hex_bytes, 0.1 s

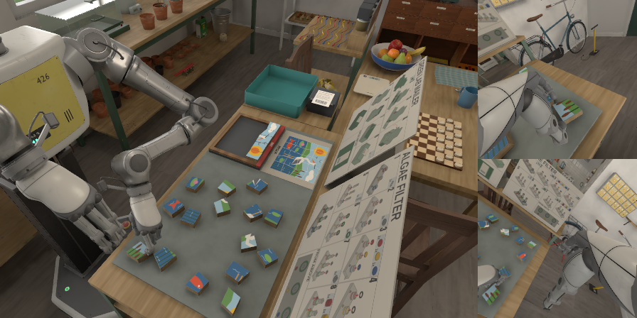R -272 492 320, 0 100 0, 89 0 -46, 104, tips 9 -10 133, 25 112 135, 7 113 135, -11 113 131. L -272 782 444, -22 96 -17, -62 0 78, 34, tips 14 -16 125, 16 -85 126, 7 -47 80, -11 -43 71. Base. Camera 835, 1 70 71, 100 -1 0

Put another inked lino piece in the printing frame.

80080080080080080000080080080080080080080080080080080080081A7F980C8087F67F1ACB800800800800800800800800800800800800800800800
